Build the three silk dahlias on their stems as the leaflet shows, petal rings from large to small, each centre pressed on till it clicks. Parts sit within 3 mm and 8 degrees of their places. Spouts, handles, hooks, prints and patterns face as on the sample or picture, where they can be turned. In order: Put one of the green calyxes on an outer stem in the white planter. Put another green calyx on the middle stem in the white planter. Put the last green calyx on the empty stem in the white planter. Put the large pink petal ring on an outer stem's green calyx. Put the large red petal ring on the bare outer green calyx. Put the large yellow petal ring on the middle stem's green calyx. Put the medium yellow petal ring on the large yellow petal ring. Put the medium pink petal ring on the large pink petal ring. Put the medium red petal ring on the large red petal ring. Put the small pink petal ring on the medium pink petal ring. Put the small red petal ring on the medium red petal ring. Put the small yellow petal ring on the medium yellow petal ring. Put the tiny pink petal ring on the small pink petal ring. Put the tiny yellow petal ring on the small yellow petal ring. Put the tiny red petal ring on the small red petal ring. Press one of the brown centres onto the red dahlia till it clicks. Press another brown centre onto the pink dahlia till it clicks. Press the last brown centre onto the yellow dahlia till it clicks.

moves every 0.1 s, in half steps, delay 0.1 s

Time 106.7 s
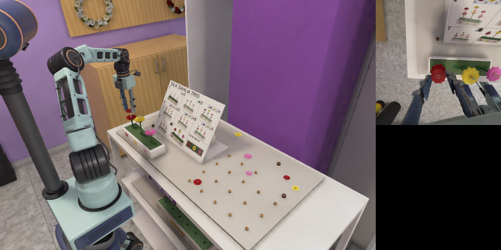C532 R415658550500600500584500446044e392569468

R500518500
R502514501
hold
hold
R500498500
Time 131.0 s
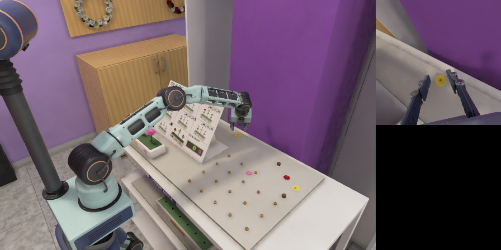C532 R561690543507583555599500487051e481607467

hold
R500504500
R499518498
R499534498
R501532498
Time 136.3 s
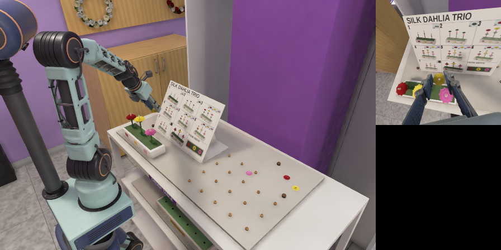C532 R453644523528584546585501448034e418543414

R410512533502502501500
R428520521
R451520513
R476514506500500500500
hold
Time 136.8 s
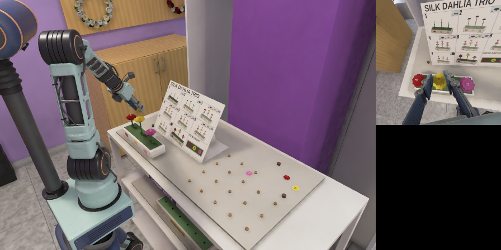C532 R431648530529584546584500446034e417544422

hold
hold
hold
hold
R500512500499500502500
R500524500
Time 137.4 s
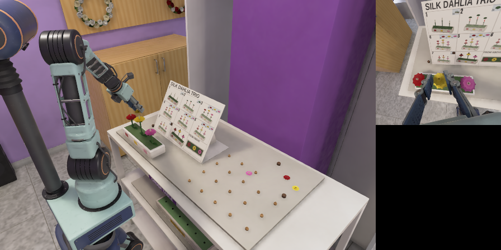C532 R431648530529584546584500446034e417544422

R502528501
R500522500
R498514499
hold
hold
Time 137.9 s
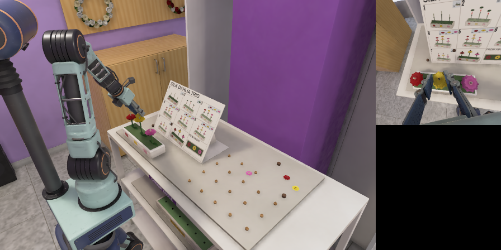C532 R431654530528584545584501446034e417544426

hold
R502512501
R502524501500500500512
R500518500
hold
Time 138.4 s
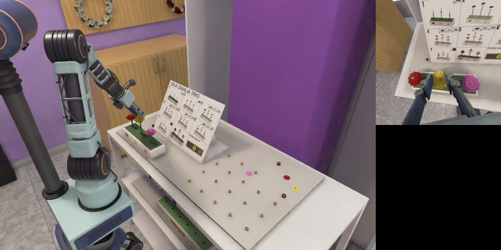C532 R431657530528584545584501446038e417545428

hold
R500496500
R500478500
R505458497500500500495
R533456480498502501500
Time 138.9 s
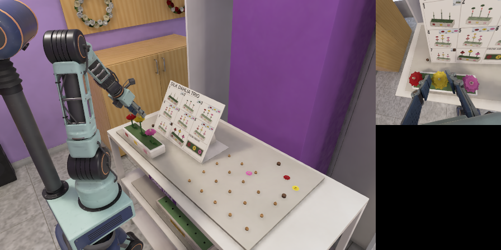C532 R431656530528584546584501446046e417545427

R565466462498504501500
R584480451495508503500
R589490448492510506500
R590500446490512507500
R590504444490512507500
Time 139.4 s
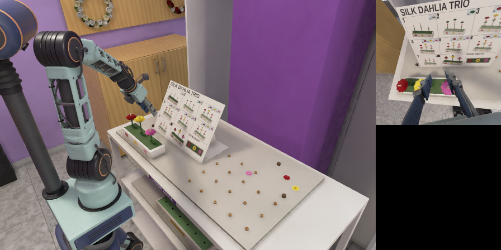C532 R451647519528587540581501441041e418543415

R590506446490512506500
R590510444490514507500
R590518444489516509500
R588522446490516507500
R585526447490514507500
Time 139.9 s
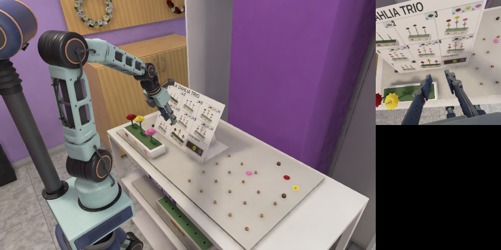C532 R476651504525593528572502431041e420543415

R585532447489514509500
R585536447489516509500
R585540449489516509500e534514555
R582540450491516510500
R584538453491516510500
